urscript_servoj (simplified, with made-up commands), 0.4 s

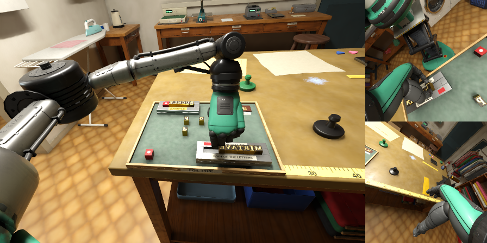R joints 142 84 -85 102 93 -101 19, 415 -418 343, 0 0 -100, 100 0 0, 96, tips 15 -12 123, 21 106 124, 4 106 125, -13 107 122, -28 104 102. L joints 99 37 -84 91 112 -101 -103, 466 120 75, 24 8 -97, 91 32 25, 7, tips 15 -31 124, 16 -61 125, 7 -45 63, -10 -42 56, -22 -42 51. Torso joints 218. Base. Head 26 31. Camera 150 39 399, 68 38 -62, 43 -90 -7
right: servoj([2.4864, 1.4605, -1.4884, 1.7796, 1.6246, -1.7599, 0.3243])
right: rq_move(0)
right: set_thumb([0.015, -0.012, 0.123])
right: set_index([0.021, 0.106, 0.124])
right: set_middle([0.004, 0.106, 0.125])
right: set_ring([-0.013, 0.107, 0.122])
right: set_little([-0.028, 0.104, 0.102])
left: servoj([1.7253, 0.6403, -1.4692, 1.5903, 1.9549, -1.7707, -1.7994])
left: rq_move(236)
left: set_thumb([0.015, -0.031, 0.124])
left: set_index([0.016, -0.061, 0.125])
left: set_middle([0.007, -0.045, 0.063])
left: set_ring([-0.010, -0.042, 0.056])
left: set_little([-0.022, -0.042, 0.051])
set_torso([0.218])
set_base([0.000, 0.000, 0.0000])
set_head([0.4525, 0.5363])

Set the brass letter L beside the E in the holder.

left: servoj([1.7185, 0.6422, -1.4679, 1.5882, 1.9545, -1.7646, -1.8011])
left: rq_move(255)
left: set_thumb([0.017, -0.047, 0.119])
left: set_index([0.018, -0.044, 0.119])
left: set_ring([-0.011, -0.042, 0.057])
set_base([0.000, 0.000, -0.0003])
